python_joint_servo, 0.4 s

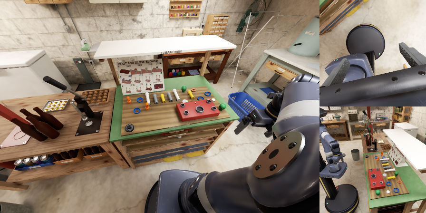R joints 41 0 97 0 83 -41, 285 -195 302, 0 0 -100, 0 -100 0, 110. Torso joints 518. Base. Camera 19 162 703, 68 8 -73, 11 -99 0
arm.servo_j([0.716, -0.004, 1.699, 0.000, 1.447, -0.716])
arm.gripper.move(0.110)
torso.move(0.518)
base.move(0.000, 0.000, 0.000)

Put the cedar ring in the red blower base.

arm.servo_j([0.714, -0.003, 1.698, -0.001, 1.446, -0.714])
base.move(0.011, -0.004, 0.022)
